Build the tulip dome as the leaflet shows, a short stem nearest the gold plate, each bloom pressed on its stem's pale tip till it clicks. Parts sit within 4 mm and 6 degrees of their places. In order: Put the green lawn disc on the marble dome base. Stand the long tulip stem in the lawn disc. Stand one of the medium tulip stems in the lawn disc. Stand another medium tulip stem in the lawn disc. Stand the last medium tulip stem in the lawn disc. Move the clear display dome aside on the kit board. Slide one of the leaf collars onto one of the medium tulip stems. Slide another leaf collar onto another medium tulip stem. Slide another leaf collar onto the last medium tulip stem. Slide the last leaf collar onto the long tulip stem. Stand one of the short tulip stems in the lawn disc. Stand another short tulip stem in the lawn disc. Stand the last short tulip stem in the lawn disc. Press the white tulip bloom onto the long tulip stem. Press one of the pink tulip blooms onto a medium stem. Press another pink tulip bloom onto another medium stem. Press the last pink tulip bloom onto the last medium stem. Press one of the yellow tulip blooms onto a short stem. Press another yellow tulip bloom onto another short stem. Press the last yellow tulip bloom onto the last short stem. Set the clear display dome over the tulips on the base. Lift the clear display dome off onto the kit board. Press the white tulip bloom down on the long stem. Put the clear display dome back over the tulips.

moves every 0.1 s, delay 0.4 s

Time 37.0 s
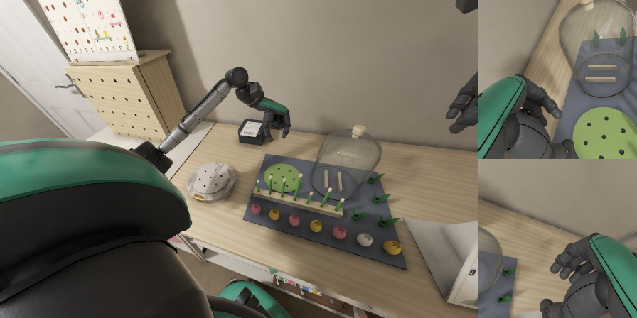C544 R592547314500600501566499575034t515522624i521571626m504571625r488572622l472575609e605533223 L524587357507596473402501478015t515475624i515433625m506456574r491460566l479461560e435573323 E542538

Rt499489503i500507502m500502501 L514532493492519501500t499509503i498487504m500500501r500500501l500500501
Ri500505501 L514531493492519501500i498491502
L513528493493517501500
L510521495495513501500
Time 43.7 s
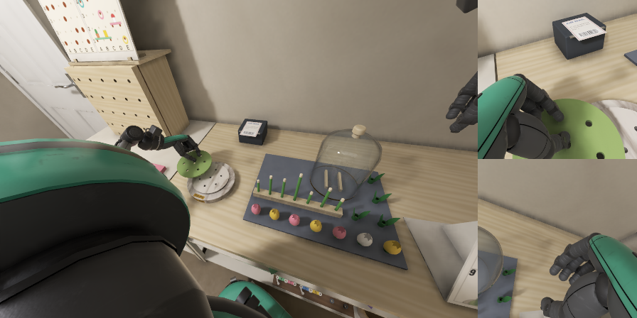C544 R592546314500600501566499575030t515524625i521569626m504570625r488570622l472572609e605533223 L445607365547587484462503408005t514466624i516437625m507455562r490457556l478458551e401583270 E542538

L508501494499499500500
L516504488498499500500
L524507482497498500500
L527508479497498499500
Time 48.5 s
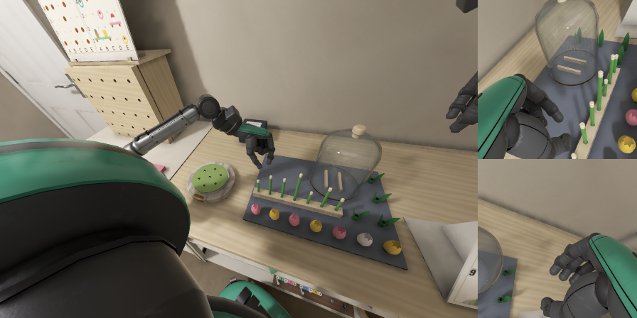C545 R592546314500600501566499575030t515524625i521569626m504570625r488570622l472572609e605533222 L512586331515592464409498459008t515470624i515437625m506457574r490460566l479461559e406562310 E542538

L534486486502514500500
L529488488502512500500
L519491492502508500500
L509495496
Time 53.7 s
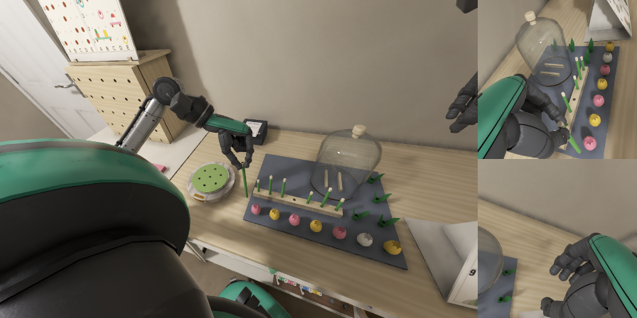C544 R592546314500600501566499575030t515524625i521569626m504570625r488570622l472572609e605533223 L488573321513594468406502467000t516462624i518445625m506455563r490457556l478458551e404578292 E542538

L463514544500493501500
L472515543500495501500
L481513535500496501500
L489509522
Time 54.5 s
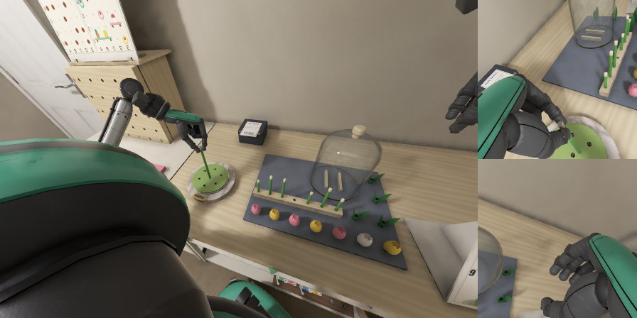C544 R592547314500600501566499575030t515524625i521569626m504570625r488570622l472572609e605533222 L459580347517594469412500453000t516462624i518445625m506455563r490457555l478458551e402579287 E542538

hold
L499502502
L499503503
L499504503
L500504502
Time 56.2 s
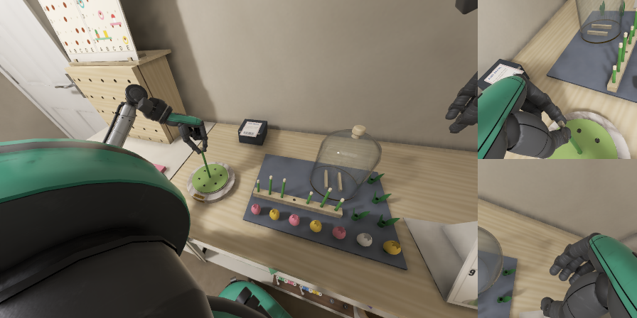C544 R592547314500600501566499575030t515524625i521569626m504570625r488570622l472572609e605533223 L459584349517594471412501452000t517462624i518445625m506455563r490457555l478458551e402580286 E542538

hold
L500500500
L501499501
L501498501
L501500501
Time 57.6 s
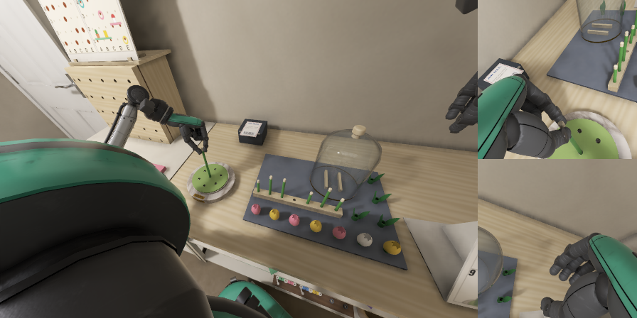C544 R592547314500600501566499575030t515524625i521569626m504570625r488570622l472572609e605533223 L459585349517594470412501452000t517462624i518445625m506455563r490457555l478458551e402580286 E542538

L498504496503500499500
L499505497
L500506498
L500506499
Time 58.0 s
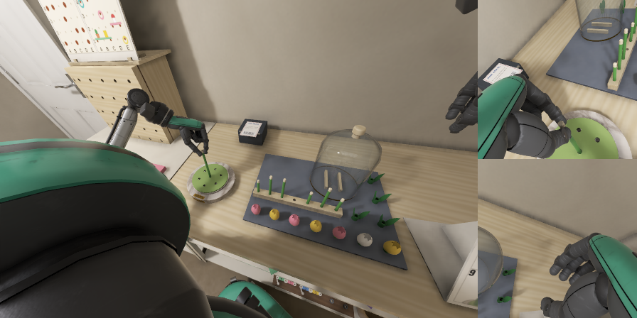C544 R592547314500600501566499575030t515524625i521569626m504570625r488570622l472572609e605533223 L459587348518594472412503452000t517462624i518445625m506455563r490457555l478458551e403582284 E542538

L500505500
L500505500
L500499500t501486495
hold
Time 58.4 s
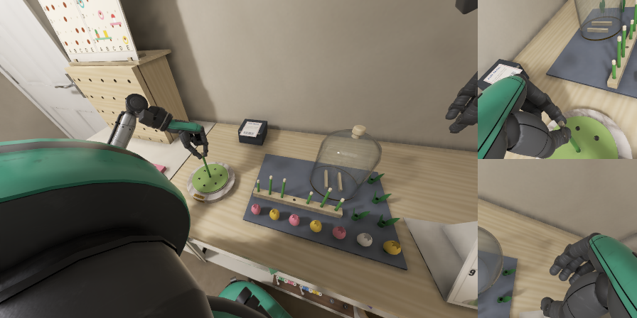C544 R592547314500600501566499575030t515524625i521569626m504570625r488570622l472572609e605533223 L459589347518595474412504452000t517462624i518445625m506455563r490457555l478458551e403583281 E542538

hold
hold
hold
hold
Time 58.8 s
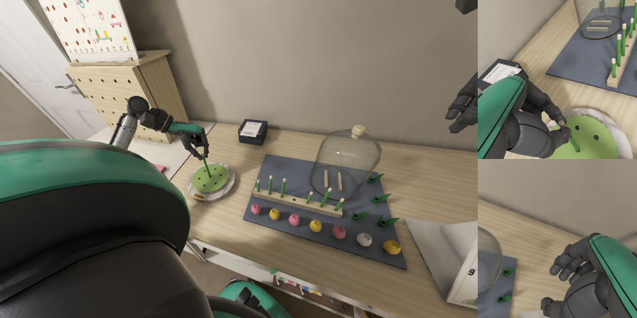C544 R592547314500600501566499575030t515524625i521569626m504570625r488570622l472572609e605533223 L459589348518595475412504452000t517462624i518445625m506455563r490457555l478458551e403583282 E542538

L500501500t502491497i501510496
Lt500498499i500502499
Lt500501500i500499500
Lt500501500i500499500
Lt500502500i500498500
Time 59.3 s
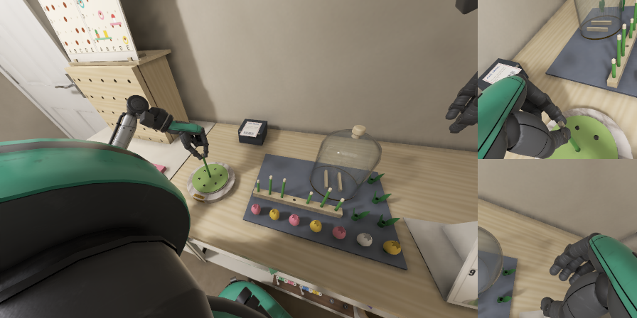C544 R592547314500600501566499575030t515524625i521569626m504570625r488570622l472572609e605533223 L459589347518595474412504452000t517462624i518445625m506455563r490457555l478458551e403583281 E542538

Lt500502500i500498500
Lt500504500i500496500
Lt500503500m500500502r500501501l500501501
Li499498500m500501506r500501502l501502504
Lt499501500i498499500r500501505l500501503
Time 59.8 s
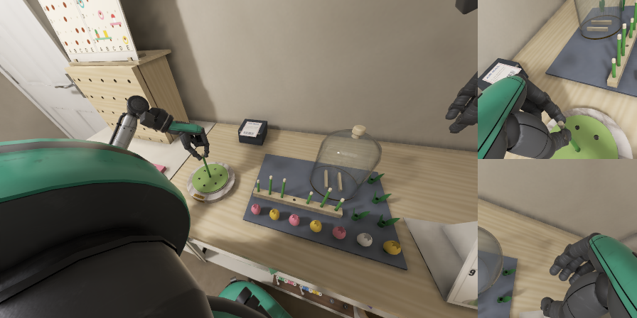C544 R592547314500600501566499575030t515524625i521569626m504570625r488570622l472572609e605533222 L459589347518595474412504452001t516465624i517442626m506455563r490457555l478458551e403583281 E542538

Li499499500r500501504l501502506
Li499500500m500500502r500501506l500501503
L498497503m500500502l500500503
L496492510i499500500m500500502r500501505l500500502
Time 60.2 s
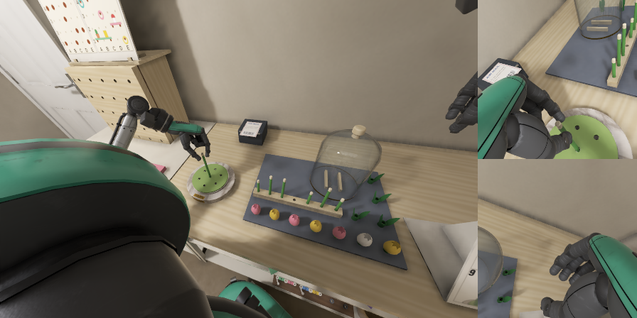C544 R592547314500600501566499575030t515524625i521569626m504570625r488570622l472572609e605533223 L459589347518595474412504452005t516468624i517439626m506456567r490458558l478459554e403583281 E542538

L496485512500502500500t499502500i499499500m500500502r500500502
L498479509500504500500m500500502r500500502
L507478502500506500500i500499500m500500502l501500501
L522481494500509501500m500500502
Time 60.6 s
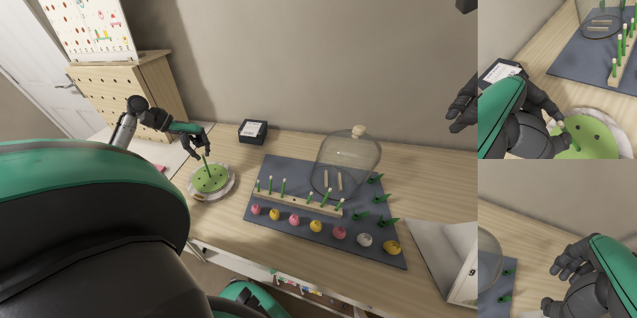C544 R592547314500600501566499575030t515524625i521569626m504570625r488570622l472572609e605533223 L458588349518595474412504452005t516468624i516438626m506457570r490459564l478460557e403582283 E542538

L538487488499511501500m500500502
L550492484499513501500m500500502l500501501
L555496482499513500500
L557498481499513500500
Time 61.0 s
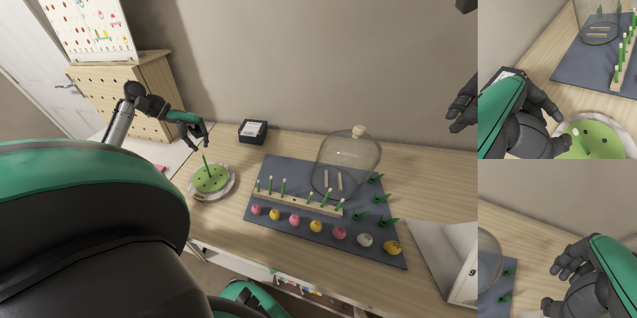C544 R592547314500600501566499575030t515524625i521569626m504570625r488570622l472572609e605533222 L461581350516595473409504459008t515470624i515437626m506457572r490460566l479460559e403578290 E542538

L558499480499513500500e505473530
L558500480499513500500
L552500482499512500500
L542500486500509500500e507459528
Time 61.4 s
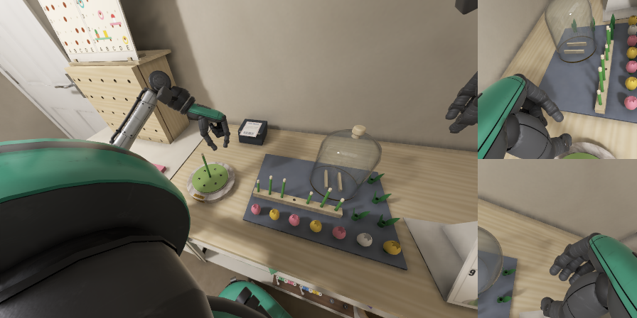C544 R592547314500600501566499575030t515524625i521569626m504570625r488570622l472572609e605533223 L481578344509595469403502477008t515470624i515437626m507457574r490460566l479461560e404572300 E542538

L533500489500507499500e508466522
L528501491499506499500e515489518
L526505490499505499500e522516513
L525511489500505499500e524527509
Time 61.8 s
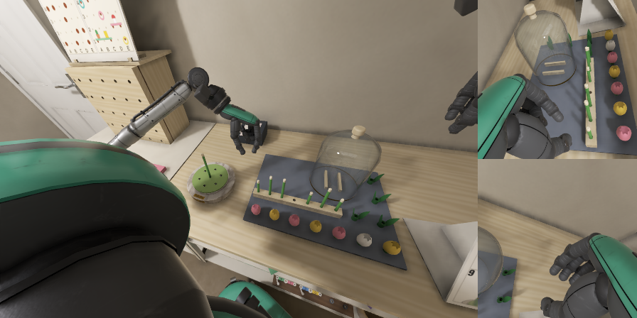C544 R592547314500600501566499575030t515524625i521569626m504570625r488570622l472572609e605533223 L502579337502594467400500493008t515470624i515437626m507457574r490460566l479461560e407556314 E542538

L517518488500503500500
L507521490
L501516493500500500500
hold
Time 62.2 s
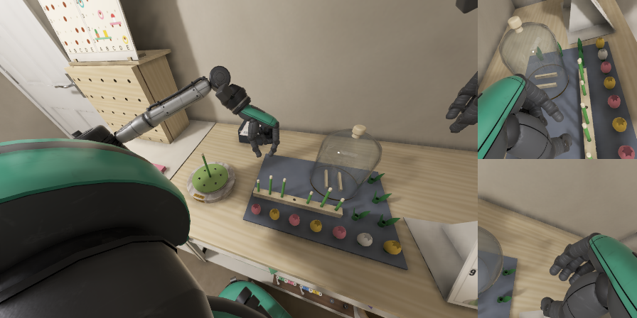C544 R592546314500600501566499575030t515524625i521569626m504570625r488570622l472572609e605533222 L512581332499594466400500502008t515470624i515437626m507457574r490460566l479461560e414558319 E542538

hold
hold
L500507498
L499514496
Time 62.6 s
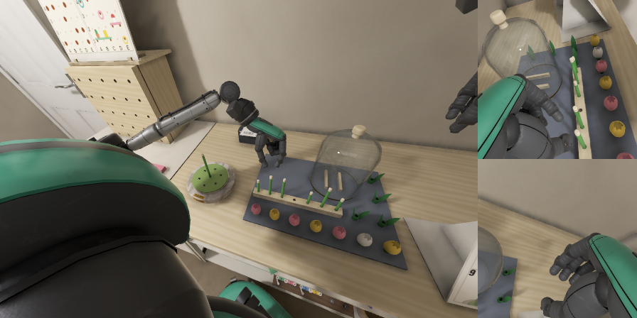C544 R592546314500600501566499575030t515524625i521569626m504570625r488570622l472572609e605533223 L514587330499594466400500503008t515470624i515437626m507457574r490460566l479461560e415560319 E542538

L499519494
L499520493
L500518493
L500514495
L500508497
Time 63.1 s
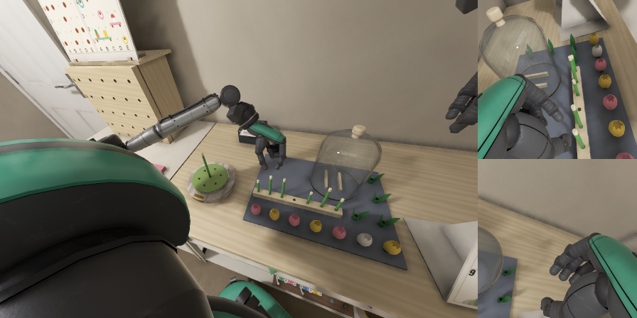C544 R592547314500600501566499575030t515524625i521569626m504570625r488570622l472572609e605533222 L514590329499594466400500503008t515470624i515437626m507457574r490460566l479461560e414561317 E542538

hold
hold
Lt500497500i500504500
Lt500495500i500506500
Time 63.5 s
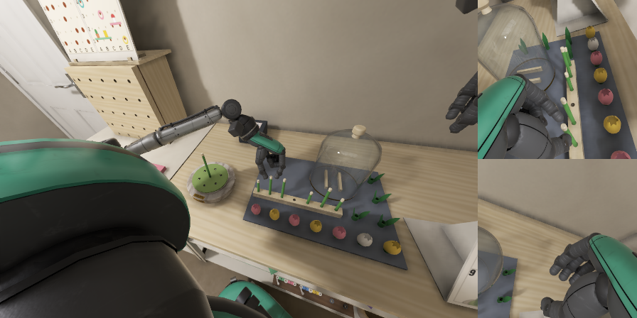C544 R592547314500600501566499575030t515524625i521569626m504570625r488570622l472572609e605533222 L514597326499594466400500503008t515470624i515437626m507457574r490460566l479461560e412562316 E542538

hold
Lt500496500i501506500
Lt500496500i501506500
Lt500496500i501506499
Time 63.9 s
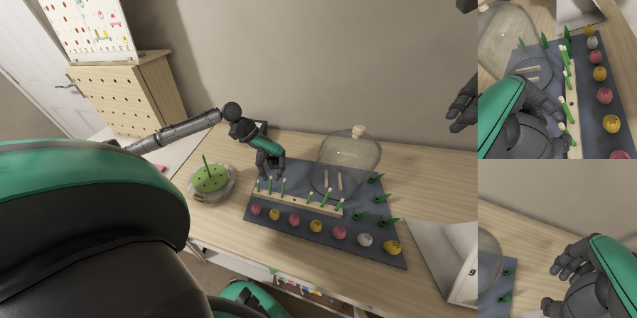C544 R592547314500600501566499575030t515524625i521569626m504570625r488570622l472572609e605533222 L514597326499594466400500503006t515469624i515439626m507457574r490460566l479461560e412562316 E542538

hold
Lt501491497i502510496m500500498r500500498l500499498
Lt502485494i503514494m500500497r500500497l501500497
Lt502484493i503516493m500500497
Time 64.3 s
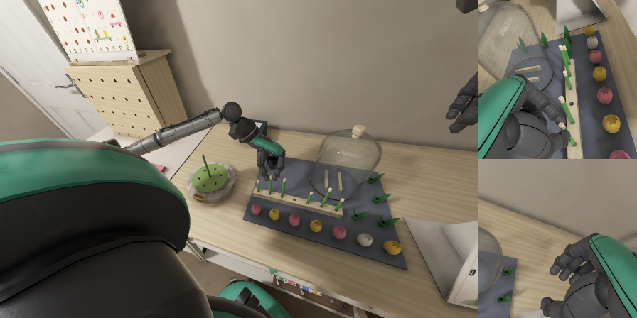C544 R592547314500600501566499575030t515524625i521569626m504570625r488570622l472572609e605533222 L514597326499594466400500503000t515464625i516444627m507457574r490460566l479461560e412562316 E542538

Lt502483494i502517494m500500497r500500497l501499497
Lm500500497r500500497l501500497
Li501517493m500500497
Lm500500497r500500497l500500498
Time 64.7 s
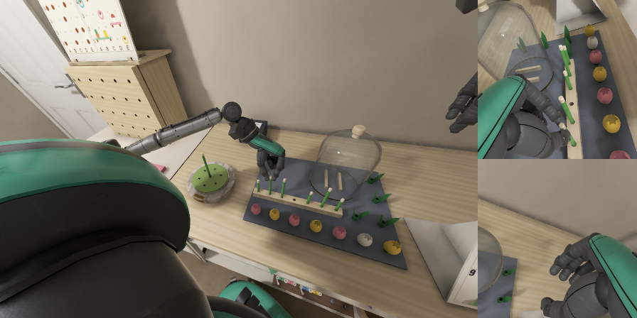C544 R592547314500600501566499575030t515524625i521569626m504570625r488570622l472572609e605533222 L514597326499594466400500503000t515463624i518446626m507457572r490460564l479461558e412562316 E542538

hold
Lt504484494m500500497r499500497l500500498
L499494500t503486495i502513495m500500497r499499497l500499498
L500485500t503491497i501508497m500500497
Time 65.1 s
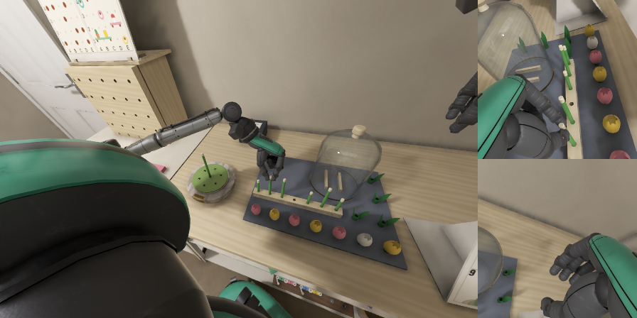C544 R592547314500600501566499575030t515524625i521569626m504570625r488570622l472572609e605533222 L514597326499594466400500503000t514464624i516447626m507457568r491460561l480461555e412562316 E542538

L499477500t502492498i501507498m500499498
L499474499r500498500l500499500
L494478497500498499500m500499500e491481500
L489486494500496499500e481470495
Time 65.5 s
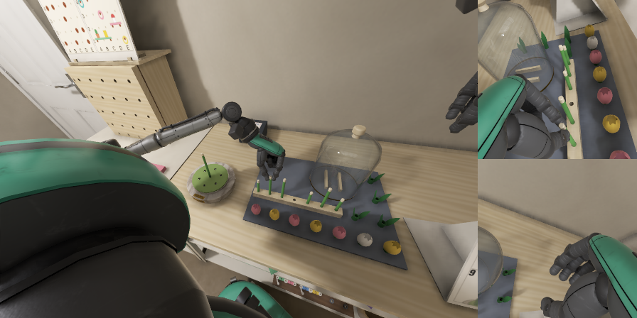C544 R592547314500600501566499575030t515524625i521569626m504570625r488570622l472572609e605533222 L514596326499594466400500503000t515464624i516446626m507456565r490459557l479460552e412561316 E542538

L485491490499495500500e477475489
L485493488499495500500i502509497
L479493488499493500500t502491497i502510496
L467493487500489500500t502489497i502511496m500500499r500500499l500500499
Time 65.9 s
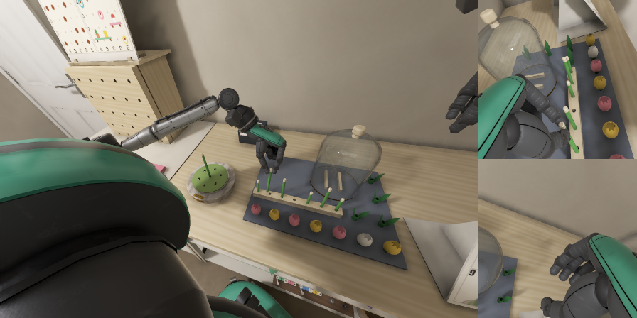C544 R592547314500600501566500575030t515524625i521569626m504570625r488570622l472572609e605533222 L512587326500594466400501501000t515464624i516445626m507455564r490458557l478459552e409554316 E542538

L455492489500485500500t502487496i502513495
L446493495500483501500t502485495i502514495
L443495502500482501500t502484494i502516494
L443498509499483501500i502517493
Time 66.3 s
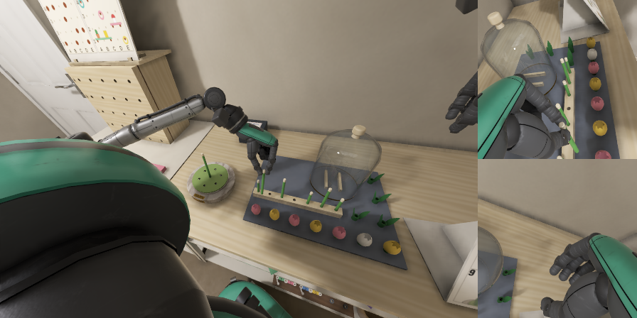C544 R592547314500600501566500575030t515524625i521569626m504570625r488570622l472572609e605533222 L505584321504594466400501492000t515464624i517446626m507455564r490457557l478459552e402562305 E542538

L445500514499483501500t502484494i503517493
L446501518499483501500r500499499
L448503522500483501500e500506471
L451506527500483500500e500503480
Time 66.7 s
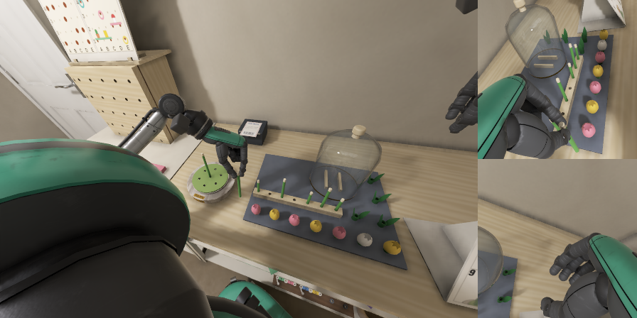C544 R592547314500600501566499575030t515524625i521569626m504570625r488570622l472572609e605533223 L485582320512594468405501468000t515463624i516446626m507455563r490458556l478459551e399578281 E542538

L457509533500483500500e500501489
L465512539500483500500
L473514540500484501500
L481513533500488501500
